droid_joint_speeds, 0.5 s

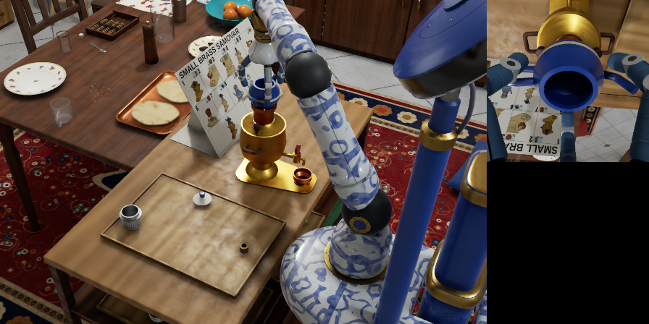R joints -3 28 -56 77 23 86 -116, 454 -265 309, 0 -1 -100, 41 91 -1, 96, tips 0 -56 146, 49 29 146, -48 28 147. Torso joints 490. Base. Camera -138 959 1209, 36 -67 -65, -88 -48 0

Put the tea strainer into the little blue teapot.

[-0.09, 0.02, -0.05, -0.37, 0.03, 0.34, 0.21, 0.30, 0.000, 0.000, 0.000, 0.000, 0.000, 0.000, 0.000, 0.000, 0.000, -0.001, 0.000, 0.000, 0.000]
